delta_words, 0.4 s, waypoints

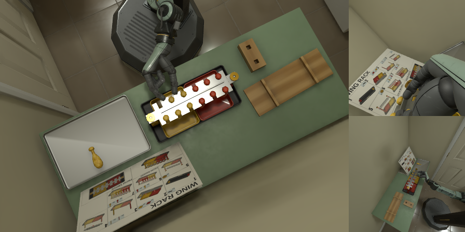R -36 1000 194, 44 21 -87, -89 0 -45, 12, tips 19 35 148, 21 78 150, 8 54 76, -14 51 68. Base. Camera 2028, -1 99 12, 100 1 0

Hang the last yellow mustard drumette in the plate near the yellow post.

R left 74 up 7 near 22 tipaway 5 cw 2 tipleft 5 open 2t500499500i499501500m500498512r500497511 B500500500
